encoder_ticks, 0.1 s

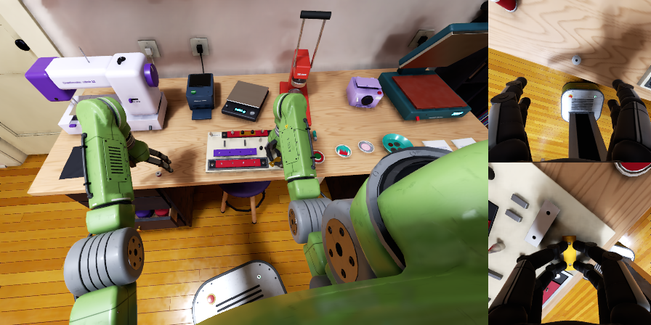R joints 17 -23 82 51 126 141 -89, 461 -312 30, 0 0 -100, -95 -31 0, 6, tips 18 -10 146, 18 13 147, -18 13 147, -18 -12 146. L joints -7 -4 87 28 123 144 -140, 535 146 95, 0 0 -100, 0 -100 0, 126, tips 18 74 147, 18 -74 147, -18 -74 147, -18 74 147. Torso joints 600. Camera 98 -27 674, 51 -21 -84, -37 -93 0
2239,1783,2981,2623,3479,3647,1035,6,18,-10,146,18,13,147,-18,13,147,-18,-12,146,1974,1998,3038,2369,3448,3686,450,126,18,74,147,18,-74,147,-18,-74,147,-18,74,147,600

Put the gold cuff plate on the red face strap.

2238,1780,2994,2620,3471,3656,1028,0,18,-4,144,18,4,143,-18,3,143,-18,-3,143,1974,1998,3039,2369,3448,3686,450,126,18,74,147,18,-74,147,-18,-74,147,-18,74,147,600
